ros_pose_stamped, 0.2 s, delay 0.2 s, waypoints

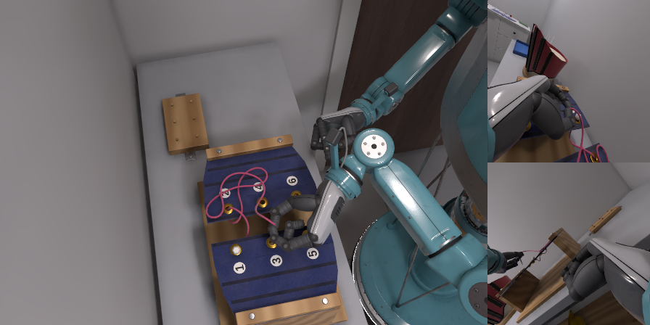R 351 -156 812, 45 89 0, 89 -45 1, 0, tips 21 44 80, 18 47 124, 6 44 74. L 538 20 928, 94 -17 -31, -16 -98 7, 0, tips 15 -40 105, 20 -48 107, 7 -45 62. Base. Camera 636 326 1674, -11 -51 -85, -97 25 -3
right_pose: {position: {x: 0.3509, y: -0.1565, z: 0.8125}, orientation: {x: -0.602, y: -0.372, z: -0.603, w: 0.368}}
right_gripper: {position: 0.0000}
right_thumb: {thumb_x: 0.0213, thumb_y: 0.0441, thumb_z: 0.0802}
right_index: {index_x: 0.0175, index_y: 0.0468, index_z: 0.1242}
right_middle: {middle_x: 0.0062, middle_y: 0.0436, middle_z: 0.0742}
left_pose: {position: {x: 0.5379, y: 0.0198, z: 0.9278}, orientation: {x: 0.808, y: -0.046, z: 0.583, w: 0.074}}
left_gripper: {position: 0.0000}
left_thumb: {thumb_x: 0.0154, thumb_y: -0.0405, thumb_z: 0.1048}
left_index: {index_x: 0.0198, index_y: -0.0482, index_z: 0.1069}
left_middle: {middle_x: 0.0069, middle_y: -0.0451, middle_z: 0.0624}
base: {forward: 0.0000, left: 0.0000, turn_left: 0.000}

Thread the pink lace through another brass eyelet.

right_pose: {position: {x: 0.3509, y: -0.1564, z: 0.8128}, orientation: {x: -0.602, y: -0.372, z: -0.603, w: 0.368}}
right_thumb: {thumb_x: 0.0218, thumb_y: 0.0453, thumb_z: 0.0808}
right_index: {index_x: 0.0176, index_y: 0.0477, index_z: 0.1246}
right_middle: {middle_x: 0.0066, middle_y: 0.0435, middle_z: 0.0745}
left_pose: {position: {x: 0.5404, y: 0.0161, z: 0.9248}, orientation: {x: 0.778, y: 0.018, z: 0.615, w: 0.128}}
left_thumb: {thumb_x: 0.0198, thumb_y: -0.0538, thumb_z: 0.0963}
left_index: {index_x: 0.0227, index_y: -0.0343, index_z: 0.0965}
left_middle: {middle_x: 0.0069, middle_y: -0.0451, middle_z: 0.0628}
base: {forward: 0.0005, left: -0.0004, turn_left: 0.000}
